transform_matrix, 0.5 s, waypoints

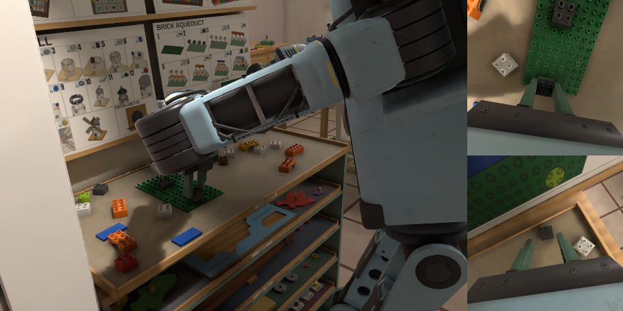R 472 -520 873, 42 -34 -84, -63 -77 0, 47. L 446 1 853, 16 -8 -98, -43 -90 0, 31. Base. Camera 70 804 1305, 29 -88 -38, -95 -30 -5
right matrix: 0.651 -0.633 0.418 0.472 -0.532 -0.774 -0.344 -0.520 0.541 0.002 -0.841 0.873; gripper: 0.047
left matrix: 0.891 -0.426 0.157 0.446 -0.418 -0.905 -0.078 0.001 0.175 0.004 -0.985 0.853; gripper: 0.031
base: 0.000 0.000 0.000

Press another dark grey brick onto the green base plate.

right matrix: 0.651 -0.634 0.418 0.471 -0.531 -0.774 -0.345 -0.519 0.542 0.003 -0.841 0.873
left matrix: 0.902 -0.424 0.082 0.448 -0.417 -0.904 -0.094 0.001 0.114 0.050 -0.992 0.842; gripper: 0.001
